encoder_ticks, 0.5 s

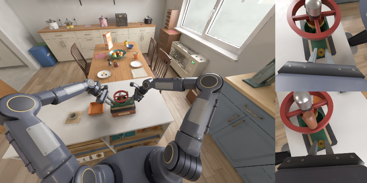R joints 30 47 49 101 -38 38 -41, 510 -70 123, 16 52 -84, 95 -30 0, 24. L joints 16 48 29 82 -9 62 -95, 512 88 124, -17 -53 -83, -95 30 0, 26. Torso joints 507. Base. Camera 51 -17 721, 66 -15 -73, -22 -98 0
2387,2579,2605,3197,1620,2484,1586,24,2233,2596,2378,2986,1944,2756,963,26,507,0,0,2048

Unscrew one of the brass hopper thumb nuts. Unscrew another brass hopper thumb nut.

2317,2793,2707,2871,1629,2981,1014,14,2114,2425,2199,3277,2030,2279,1449,17,507,0,0,2048
